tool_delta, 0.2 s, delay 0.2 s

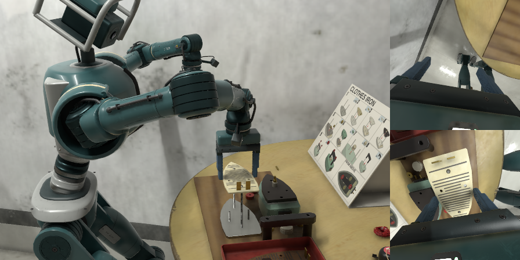R 97 535 1096, -1 100 1, -99 -1 -11, 84. L -22 459 1538, 0 100 1, 10 1 -99, 110. Base. Camera 1467, -1 35 94, 100 4 0

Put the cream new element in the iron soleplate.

R500500516500500500490 L500500500 B500500500
